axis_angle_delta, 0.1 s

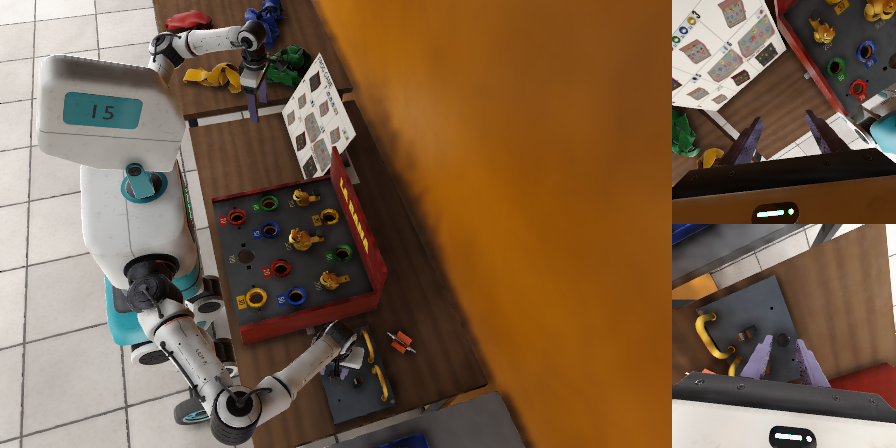R 418 -400 72, 0 0 -100, -87 50 0, 44. L 400 371 328, 0 0 -100, -50 -87 0, 80. Base. Camera 228 -768 1400, 21 52 -83, 95 -30 6

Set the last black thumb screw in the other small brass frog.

right position: 0.1 0.0 -0.3
base: 0.0 0.0 0.0
